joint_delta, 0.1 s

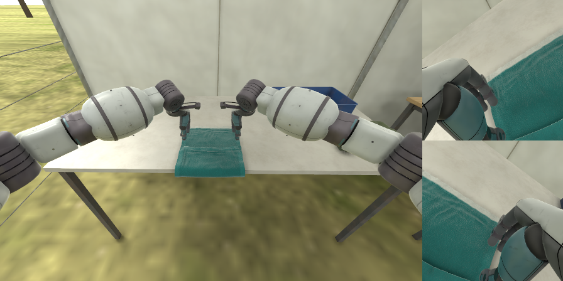R joints 104 34 -76 86 51 -73 53, 891 -120 73, -9 0 -100, 100 -1 -9, 43, tips 21 26 153, 30 90 155, 6 90 154. L joints 105 35 -77 86 52 -72 52, 892 126 71, -9 0 -100, -100 0 9, 41, tips 21 -27 153, 30 -89 155, 5 -89 154. Torso joints 393. Base. Head 0 39. Camera 236 0 554, 78 0 -63, 0 -100 0

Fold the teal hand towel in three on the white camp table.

R500490503476489516491505t500496500i500504500m500504500 L501488503475494512490505t500504500i500496500m500496500 B500500500
